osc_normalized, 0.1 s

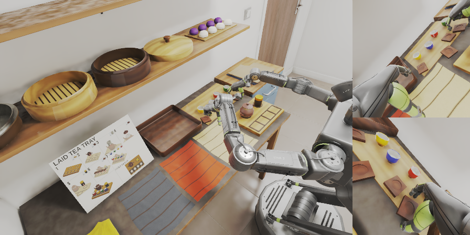R 668 -226 27, 1 1 -100, 96 27 1, 70, tips 15 4 124, 23 89 125, 6 89 125, -10 40 66, -21 39 59. L 589 169 144, 0 0 -100, -94 34 0, 96, tips 15 12 123, 24 -106 124, 7 -106 126, -10 -40 66, -22 -39 59. Base. Camera 95 903 939, 56 -51 -66, -73 -67 -11

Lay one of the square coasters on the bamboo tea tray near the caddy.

[0.000, 0.000, -0.008, 0.000, 0.000, 0.000, -0.47, 0.000, 0.000, 0.000, 0.000, 0.000, 0.000, 0.000, 0.000, 0.000, 0.000, 0.000, 0.000, 0.000, 0.000, 0.000, 0.000, 0.000, 0.000, 0.000, 0.000, 0.000, -1.00, 0.000, 0.000, 0.000, 0.000, 0.000, 0.000, 0.000, 0.000, 0.000, 0.000, 0.000, 0.000, 0.000, 0.000, 0.000, 0.000, 0.000, 0.000]
